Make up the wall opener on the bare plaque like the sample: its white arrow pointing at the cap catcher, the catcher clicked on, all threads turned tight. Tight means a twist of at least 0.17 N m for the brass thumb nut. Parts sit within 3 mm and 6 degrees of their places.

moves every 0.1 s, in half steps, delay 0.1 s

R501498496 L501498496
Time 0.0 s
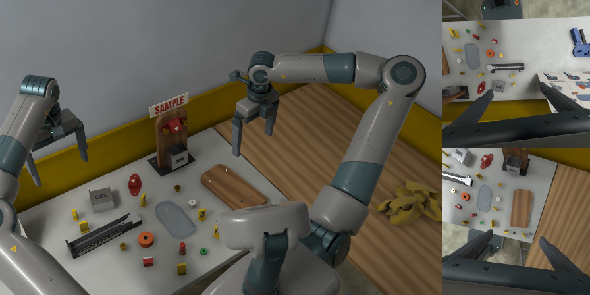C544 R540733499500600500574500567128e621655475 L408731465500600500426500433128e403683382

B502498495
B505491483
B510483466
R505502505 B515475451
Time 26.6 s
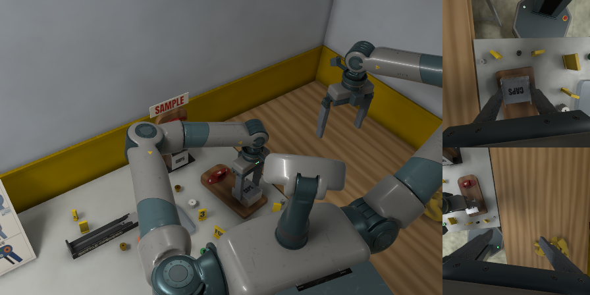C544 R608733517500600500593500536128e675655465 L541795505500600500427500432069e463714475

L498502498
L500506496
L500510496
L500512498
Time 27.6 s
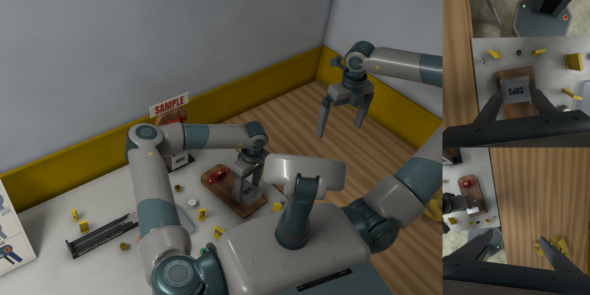C544 R608733517500600500593500536128e675655465 L541797505500600500427500432069e463715475

L498522498
hold
hold
L500510498
L500502498
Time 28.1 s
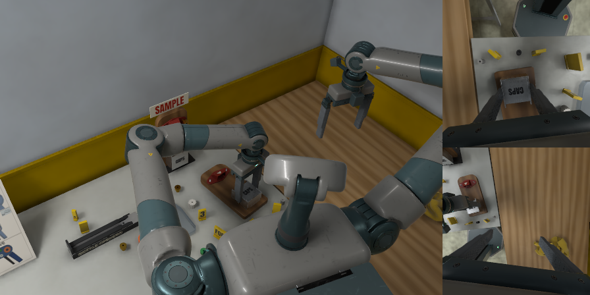C544 R608733517500600500593500536128e675655465 L541797505500600500427500432069e463715475

L500496498
L500492498
L500490498
L498488498
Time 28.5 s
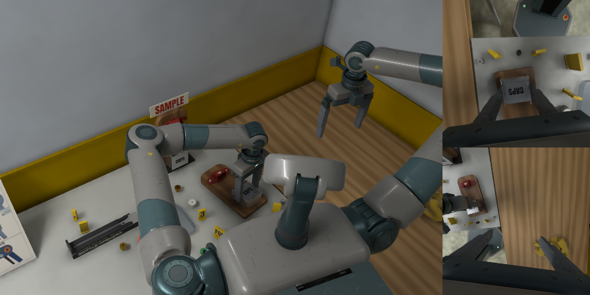C544 R608733517500600500593500536128e675655465 L541797505500600500427500432069e463715475

hold
hold
hold
hold
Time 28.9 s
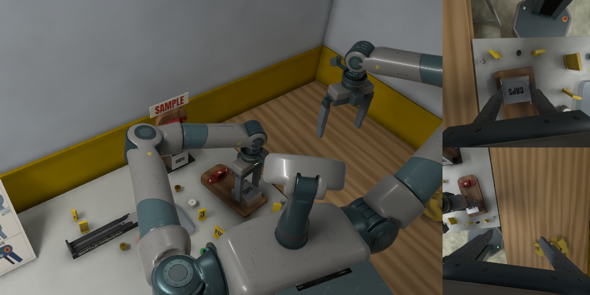C544 R608733517500600500593500536128e675655465 L541797505501600499427500432069e462715475

L500498498
L500500498
L500502498
hold
hold
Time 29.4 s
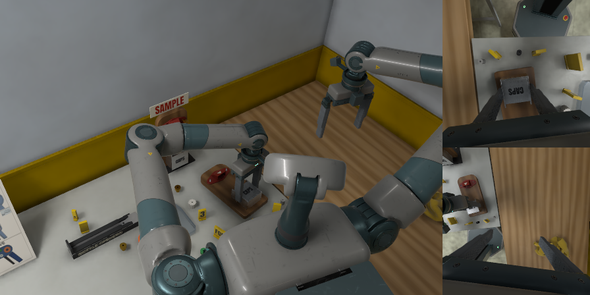C544 R608733517500600500593500536128e675655465 L541797505500600500427500432069e463715475

L498498498500502500515
hold
hold
hold
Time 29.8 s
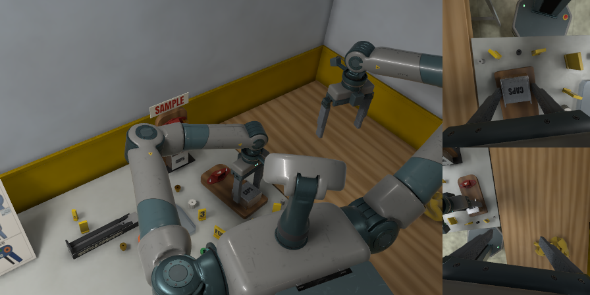C544 R608733517500600500593500536128e675655465 L541797505500600500426500432084e463715475

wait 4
L498500496
hold
hold
hold
L498474498
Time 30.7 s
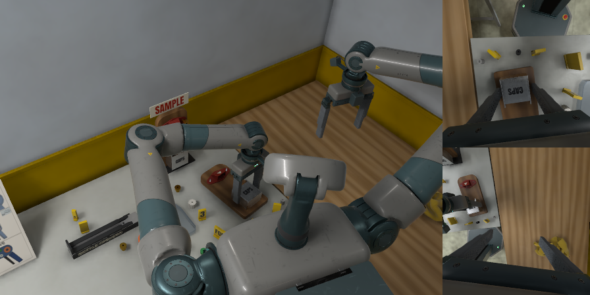C544 R608733517500600500593500536128e675655465 L541798505500600500426500432084e463715475

L488450499
L448440506
L407452511500500500487
L375470519e409478464
